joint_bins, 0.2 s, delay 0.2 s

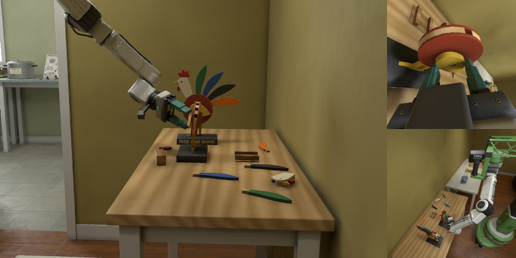R joints -97 78 131 68 -9 55 -125, 654 362 936, 79 -52 -34, 12 -41 90, 50. Torso joints 581. Base. Camera 767 -1060 1175, -6 98 -19, 100 6 0

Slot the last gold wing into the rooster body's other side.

128 127 127 127 128 128 129 110 128 128 128 128
